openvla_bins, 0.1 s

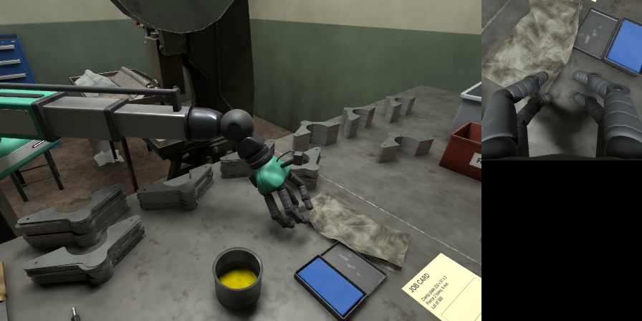R 135 123 615, 58 80 16, -40 45 -80, 34, tips 18 -26 146, 18 24 146, -18 24 146, -18 -24 146. Camera 1220, -1 -86 -52

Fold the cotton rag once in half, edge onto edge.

131 127 130 129 115 120 77 128 128 128 128 128 128 128 128 128 128 128 128
